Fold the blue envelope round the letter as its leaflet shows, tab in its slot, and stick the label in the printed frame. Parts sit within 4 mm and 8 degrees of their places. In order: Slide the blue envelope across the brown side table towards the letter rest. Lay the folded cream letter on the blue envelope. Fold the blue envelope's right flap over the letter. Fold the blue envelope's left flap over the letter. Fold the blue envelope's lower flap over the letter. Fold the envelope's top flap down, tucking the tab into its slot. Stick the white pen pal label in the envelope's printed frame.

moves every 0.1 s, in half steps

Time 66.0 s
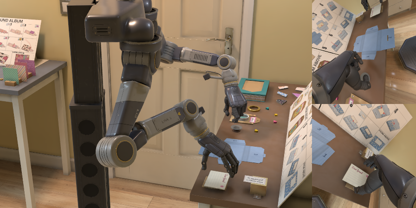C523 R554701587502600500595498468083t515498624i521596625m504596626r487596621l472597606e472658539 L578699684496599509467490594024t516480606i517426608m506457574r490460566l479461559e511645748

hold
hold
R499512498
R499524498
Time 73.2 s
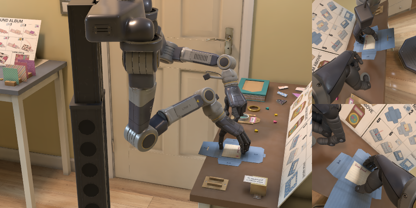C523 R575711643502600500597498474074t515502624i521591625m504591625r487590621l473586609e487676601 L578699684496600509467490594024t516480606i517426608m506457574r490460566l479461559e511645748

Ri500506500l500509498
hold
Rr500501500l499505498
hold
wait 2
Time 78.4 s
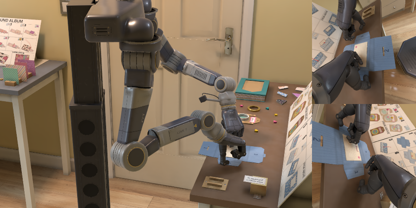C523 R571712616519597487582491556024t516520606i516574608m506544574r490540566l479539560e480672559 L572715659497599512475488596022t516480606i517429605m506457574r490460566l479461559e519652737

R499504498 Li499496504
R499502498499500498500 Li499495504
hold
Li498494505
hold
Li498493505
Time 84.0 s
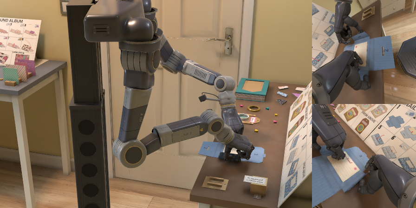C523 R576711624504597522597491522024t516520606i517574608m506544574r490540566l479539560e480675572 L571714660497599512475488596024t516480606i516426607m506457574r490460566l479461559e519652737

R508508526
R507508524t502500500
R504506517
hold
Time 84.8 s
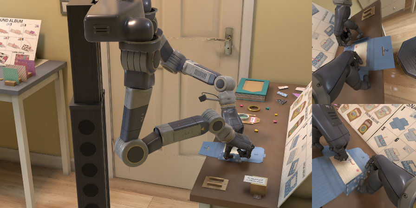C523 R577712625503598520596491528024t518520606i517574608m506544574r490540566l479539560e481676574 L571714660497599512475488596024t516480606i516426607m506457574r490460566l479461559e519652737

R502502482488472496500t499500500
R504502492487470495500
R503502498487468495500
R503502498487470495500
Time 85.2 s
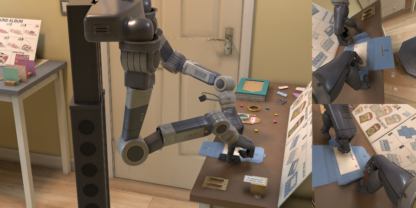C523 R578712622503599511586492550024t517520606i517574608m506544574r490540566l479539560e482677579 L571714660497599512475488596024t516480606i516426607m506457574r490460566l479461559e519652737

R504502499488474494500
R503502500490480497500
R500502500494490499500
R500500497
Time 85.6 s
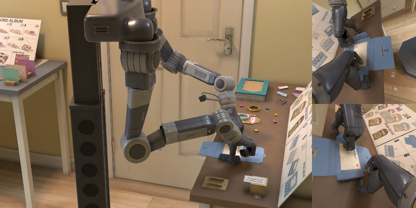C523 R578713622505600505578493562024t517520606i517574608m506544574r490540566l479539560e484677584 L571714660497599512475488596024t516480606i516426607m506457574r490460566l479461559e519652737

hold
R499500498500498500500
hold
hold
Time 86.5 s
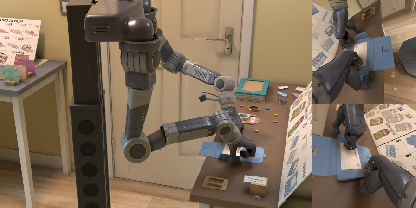C523 R579715623505600504577494563024t517520606i517574608m506544574r490540566l479539560e484677584 L571714660497599512475488596024t516480606i516426607m506457574r490460566l479461559e519652737

R504510509
R504504509
R503500508
R502498506 Li498486505
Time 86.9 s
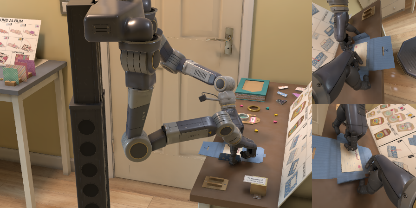C523 R579716625505600504577494563024t516520606i517574608m506544574r490540566l479539560e485677586 L571714660497599512475488596024t516480606i516426607m506457574r490460566l479461559e519652737

R502494506503500498500
R501490504504500495500
R501486504506500491500t500501500 Li497486505
R499486506509500491500
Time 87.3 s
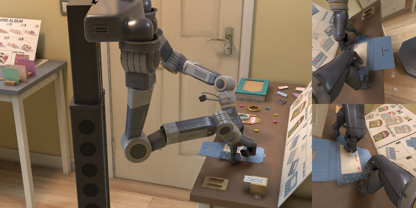C523 R580714626509599506577489563025t516519607i517574608m506544574r490540566l479539560e484677583 L571714660497599512475488596024t516480606i517426607m506457574r490460566l479461559e519652737

R501486509507500493500
R502490510
R504494512498500501500t502502499
R505500514496500505500
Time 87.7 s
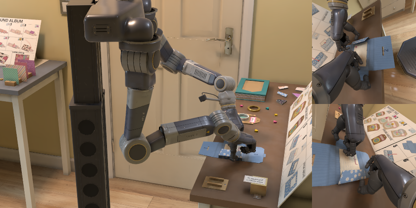C523 R580712628511599509576486563025t515519607i517574608m506544574r490540566l479539560e484677583 L571714660497599512475488596024t516480606i516426607m506457574r490460566l479461559e519652737

R505506514494500509500
R504508512494500509500
R504510509495500506500
R501514504e503500518
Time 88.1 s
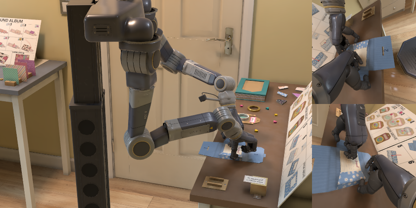C523 R581713631505600505577493564024t517520606i517574608m506544574r490540566l479539560e487677591 L571714660497599512475488596024t516480606i516426607m506457574r490460566l479461559e519652737

hold
R500502497
R499494491t501499500
R497488485
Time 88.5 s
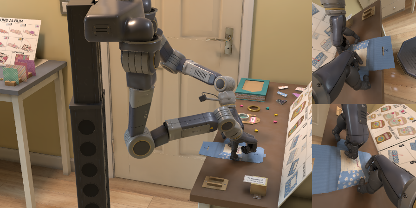C523 R581714631505600504577493564023t517521606i517574608m506544574r490540566l479539560e487677591 L571714660497599512475488596024t516480606i516426607m506457574r490460566l479461559e519652737

R495486482
R495484482500500503500t500499501
R496484483498500504500t499499501
R498486487497500502500
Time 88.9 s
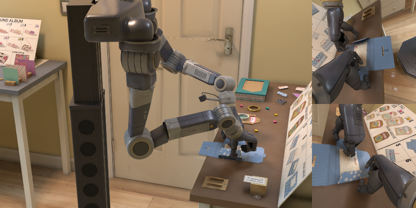C523 R580710627504600504577495564024t517520606i517574608m506544574r490540566l479539560e486677591 L571714660497599512475488596024t516480606i516426607m506457574r490460566l479461559e519652737

R500492493497500502500 Li498487505
hold
R499500496
hold
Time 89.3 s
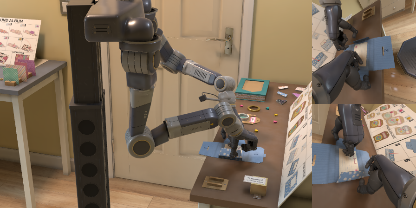C523 R580709626503600502577497564024t517520606i517574608m506544574r490540566l479539560e487677592 L571714660497599512475488596024t516480606i517426607m506457574r490460566l479461559e519652737

Li497487505
hold
hold
R498492501498500504500t498492505i498509506 L500506503503500500500
R497484502496500508500t498488512i499510511 L502498506500498500500
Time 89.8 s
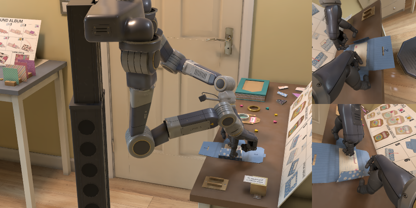C523 R580709626502600501577498564026t516518608i516576610m506544574r490540566l479539560e487677594 L571714660497599511475488596024t516480606i516425608m506457574r490460566l479461559e519652737

R490482507494500509500t498488512 L511494509496494498500
R480484509493502507500i500505506 L522492511492490496500i499492502
R469488515495502506500t498498502i500503502 L534494513490486492500i499498501
R461492518496502505500t499500500 L540494511488482489500i501506498
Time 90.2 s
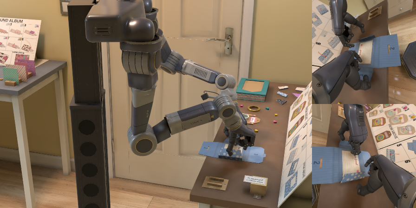C523 R576705628496600497578505563043t514507619i515586620m506544574r490540566l479539560e488677595 L577712662500600505469496595030t516480607i514414612m506457574r490460566l479461559e515653738

R458496520498504504500t501500500 L540496511488482489500i502510496
R458498520498504504500 L535498512491486487500i502510496
R459496519496502505500 L521502512498490480500
R459496519496502505500 L509502513503494473500e466510507
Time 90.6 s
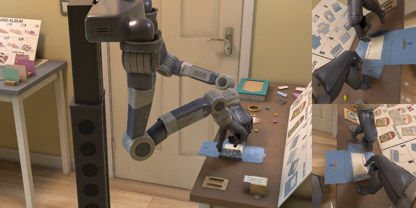C523 R567704633492600494579509561044t515507619i515587620m506544574r490540566l479539560e486677588 L584712665511599499458506591024t516480607i516425608m506457574r490460566l479461559e510656738

R464500518498504504500 L501502509504498478500
R470506514 L499500506504500485500
R483516507498500501500 L500500503
R493522500 L498500501502500496500
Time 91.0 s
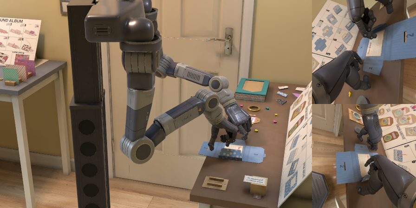C523 R561706636491599493580512559044t515507619i515587620m506544574r490540566l479539560e485677582 L585712667523597502459508591024t516480607i516426608m506457574r490460566l479461559e505658739

R497526500
R497526500 L499500498
R497520500
R499512498
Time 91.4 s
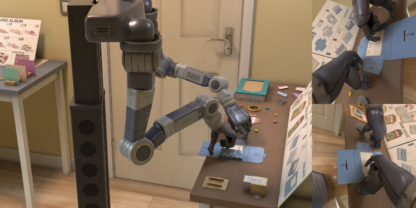C523 R561710636491599493580512559043t515507619i515586620m506544574r490540566l479539560e485677579 L586712667524597502459508591024t516480607i516426608m506457574r490460566l479461559e505658739

R498512497i500501501
R498512497
Ri500502502
hold
Ri501504502
hold
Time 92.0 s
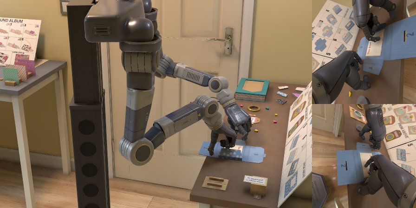C523 R561711636492600494580510559042t515507619i515584620m506544574r490540566l479539560e485677579 L585712667524597502459508591024t516480607i516426608m506457574r490460566l479461559e505658739

Ri501505501
Ri501506501
Ri500506501
L500500503
Ri500507501
L500500500
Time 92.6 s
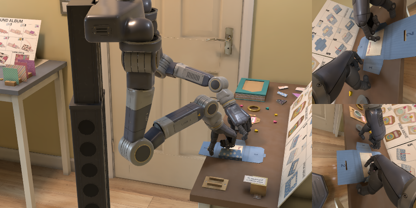C523 R561711636492600494580510559043t515507619i515585620m506544574r490540566l479539560e484677578 L585712667524597502459508591024t516480607i516426608m506457574r490460566l479461559e505658739

hold
Ri501508501
L499502498
Ri500508501 L499508498
Ri500509501 L499512498
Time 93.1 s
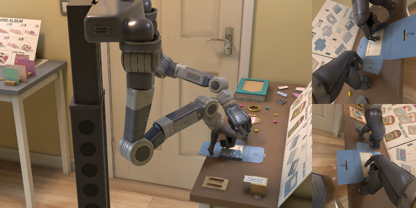C523 R561711636492600494580510559043t515507619i515585620m506544574r490540566l479539560e484677578 L586713667524597502459508591024t516480607i516426608m506457574r490460566l479461559e505658738

L498514497497500500500
Ri500509501 L498512494
L499506491
Ri500509501 L496504488503500500500t501499500
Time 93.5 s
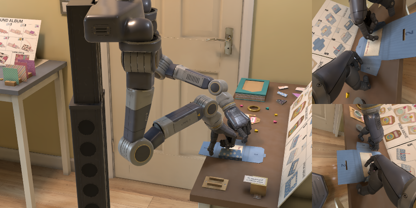C523 R561710636492600494580510559043t515507619i515586620m506544574r490540566l479539560e484677578 L585715666524597501459509591025t515481606i516426608m506457574r490460566l479461559e505659737

Ri500509501 L496504488507500503500
Ri500510501 L498502490512500506500
Ri500510500 L499500491516500508500t502499500
R498514497496500505500 L498498494521500509500
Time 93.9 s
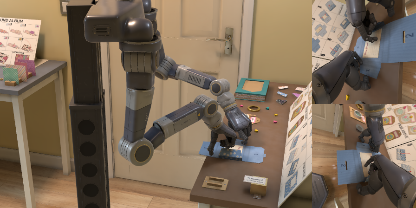C523 R561710636492600494580510559043t515507619i515586620m506544574r490540566l479539560e484677578 L585715664521597509458500591024t516481607i517427607m506457574r490460566l479461559e509659736

Ri500511500 L495498493524500510500
L497498492524500510500
L496498491524500513500
L493496490520500511500
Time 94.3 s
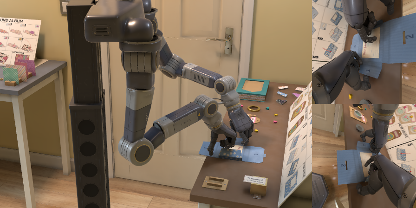C523 R561710636492600494580510559043t515507619i515586620m506544574r490540566l479539560e484677578 L585714664514596524459484590024t516481607i517427607m506457574r490460566l479461559e519656733

R499514498 L494494487515500507500
L495492489508500504500i500499501
Ri501512501 L494492492500500503500t503498499
L496496498491498501500
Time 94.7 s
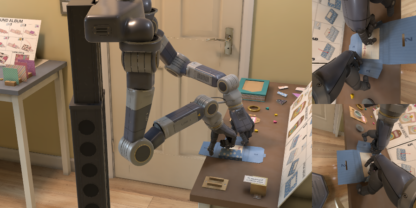C523 R561710636492600495580510559043t515507619i515586620m506544574r490540566l479539560e484677578 L584713663509594532460474588025t515481607i517426608m506457574r490460566l479461559e523654731

L498500504482498503500t504498499
Ri500512500 L503500508476496505500t504498499
Ri500512500 L506500508473492507500
Ri500512500 L510500510471490508500t499500500
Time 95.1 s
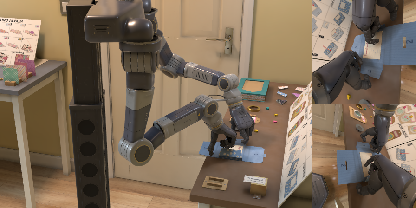C523 R561710636492600495580510559043t515507619i515586620m506544574r490540566l479539560e484677578 L584713664505599516458488590023t519479606i517426608m506457574r490460566l479461559e517656733

Ri500512500 L512502511470488509500
L513502508470486509500t498501501e478510501
L513502508471484511500
L510504508475480510500t499501500
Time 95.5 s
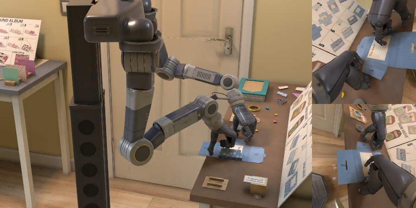C523 R561710636492600495580510559044t515507619i515586620m506544574r490540566l479539560e484677578 L587713665498600493449505586023t517480607i517426608m506457574r490460566l479461559e512659733

L508506504481476511500
Ri500513500 L507508503486474512500
L505508504490472510500
L502506499493478507500
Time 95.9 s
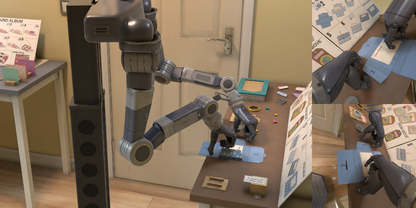C523 R561710636492600495580510559044t515507619i515586620m506544574r490540566l479539560e484677578 L588715666492598480432509573024t516480606i517426608m506457574r490460566l479461559e508663731

L500500493498490504500
L498494490
Ri500508500 L496490491
Ri500506500 L496486488500500500500
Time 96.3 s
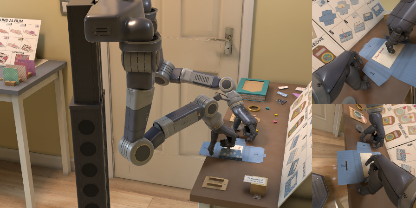C523 R561710636492600495580509559047t515507619i515593620m506544574r490540566l479539560e485677578 L588714665492597479429509570024t515481606i517426608m506457574r490460566l479461559e507663730

Ri500503500 L495484482t502499500e505496504
Ri500501501 L492488474e506496501
Ri501500501 L490496468t503499500
Ri501499501 L492500471
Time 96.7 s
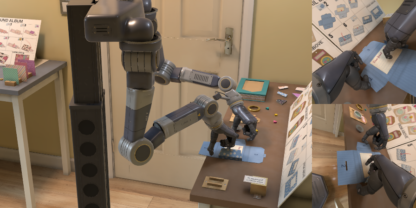C523 R561710636492600495580509559047t515507619i514594620m506544574r490540566l479539560e484677578 L587711660492597479429509570024t517480606i517426608m506457574r490460566l479461559e508663730

Ri501497501 L490504473t499500500
Ri501496501 L492506474
Ri501495501 L492506474
Ri501494501 L492506479
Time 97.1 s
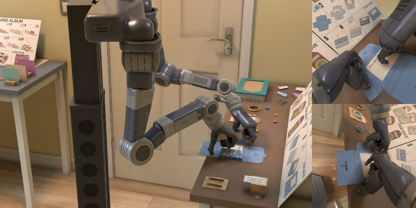C523 R561711636492600495580509559047t515507619i515593620m506544574r490540566l479539560e484677578 L585713654492597479429509570024t516480606i517426608m506457574r490460566l479461559e509664728

Ri501493502 L495504486t501500500
Ri501492502 L498500501
Ri501491502 L503494518500502500500
Ri501490501 L508492526502508496500
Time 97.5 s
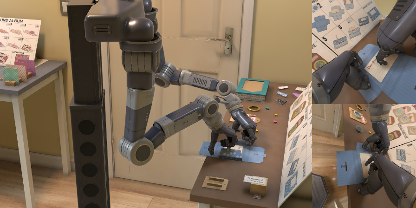C523 R561710637492600495580509559046t515507619i515592620m506544574r490540566l479539560e485677578 L585713654491597479429509570024t517480606i517426608m506457574r490460566l479461559e509664728

Ri501490501 L513494525507518493500
Ri501489501 L511498519509528491500
Ri501488501 L507500510509532489500
Ri502488500 L504500502508532487500e529482509
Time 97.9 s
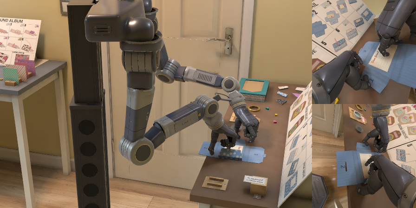C523 R561710637492600495580509559045t515507619i514589620m506544574r490540566l479539560e485677579 L588712659495599486444509582024t517480606i517426608m506457574r490460566l479461559e513660731

Ri502489500 L502502496508530487500
L501502494509528489500
L500500497506522491500
Ri500496501 L500498497504514495500
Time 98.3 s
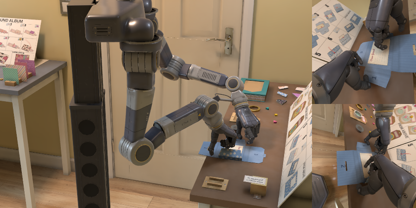C523 R561711637492600495580510559041t515507619i516582620m506544574r490540566l479539560e485677579 L589713659501600492462508592024t517480606i517426608m506457574r490460566l479461559e518658731

Ri500499501 L499500498502506496500
Ri500501501
Ri500503501
Ri500504501
Ri499506502
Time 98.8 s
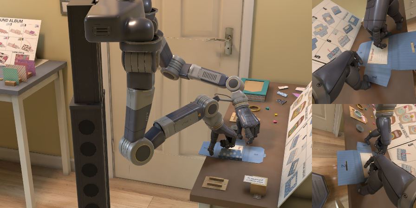C523 R561711636492599494580510559040t515507619i516580620m506544574r490540566l479539560e485677579 L589713659503600493466508594024t517480606i517426608m506457574r490460566l479461559e518657731

Ri499507502
Ri499508502 L499500498500502500500
Ri499509501
Ri499510501
Ri499511501 L498500504502498499500
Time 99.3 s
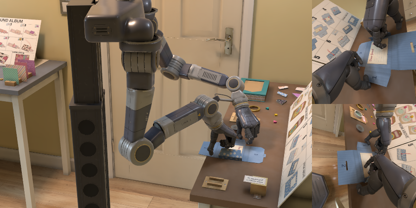C523 R561711636492599495580510559041t515507619i515581620m506544574r490540566l479539560e485677579 L589713658503600493467508594024t517480606i517426608m506457574r490460566l479461559e519657731

Ri499512501 L495500511504496492500
Ri499513500 L490500517505494487500
Ri499514500 L489498522506492481500
Ri499515500 L487500524505490479500e449512514
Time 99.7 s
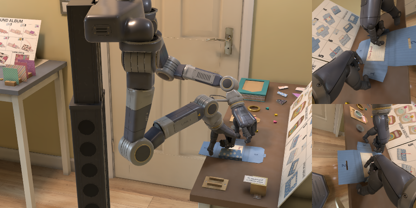C523 R560711636491599494580510559041t515507619i515582620m506544574r490540566l479539560e484677579 L587713662512599497463507593024t517480606i517426608m506457574r490460566l479461559e512659733

Ri499515500 L487502524506492481500e448512510
Ri499516500 L490506517507494485500e460512502
L496512508504496492500
L497514500
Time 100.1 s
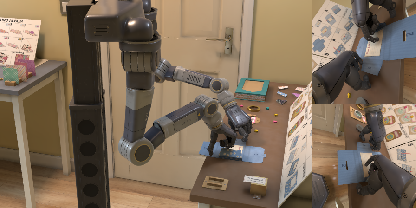C523 R560711636492600495580510559045t515507619i515590620m506544574r490540566l479539560e485677579 L586714666523597502460508591024t517480606i517426608m506457574r490460566l479461559e503662734

L498512497500500500500
Ri500506501 L497506492
Ri500504501 L496504488
Ri500501502 L497502485504500502500t500500501
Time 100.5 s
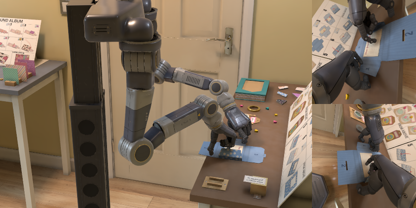C523 R561710636492600495580509559047t515507619i514594620m506544574r490540566l479539560e484677578 L585715665524597502459508591024t516480606i517426608m506457574r490460566l479461559e503662733

Ri500500502 L498502490512500506500
Ri501499501 L498500494517500507500t500501501
Ri501498501 L498500494521500509500
Ri501497501 L497500495522500511500
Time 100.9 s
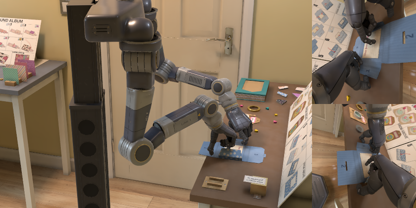C523 R561710636492600495580509559046t515507619i514592620m506544574r490540566l479539560e484677578 L585715664518597513459495591024t516481607i517427607m506457574r490460566l479461559e509661732

Ri501496501 L497500495522500511500
Ri501495501 L497498495522496511500t501499499
Ri501495501 L497498495519492513500
Ri501494501 L498500494516488516500
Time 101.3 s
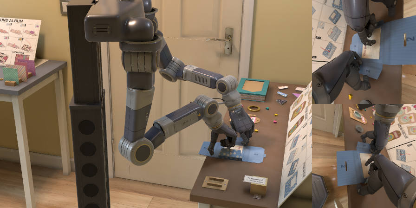C523 R561710637492600495580509559046t515507619i514591620m506544574r490540566l479539560e485677578 L585714664509596528458478588024t516481607i517427607m506457574r490460566l479461559e519659729

Ri501493501 L498500494512484516500
Ri501492501 L498500494509480516500i499498502
L498502494508480514500t502499499i499497502
Ri502491501 L498502494506482513500t503499499
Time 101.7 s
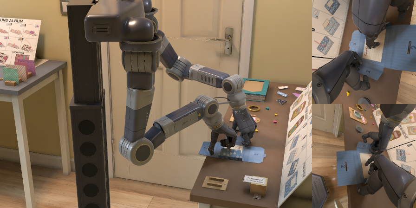C523 R561710637492600495580509559046t515507619i514591620m506544574r490540566l479539560e485677579 L584713663495594534450468580023t515481607i517428607m506457574r490460566l479461559e525657725

Ri502490500 L499502496504484509500i499496502
L499502496502490506500
Ri502490500 L499502498500496503500t503499499
Ri501492501 L498500501493500500500i499496501
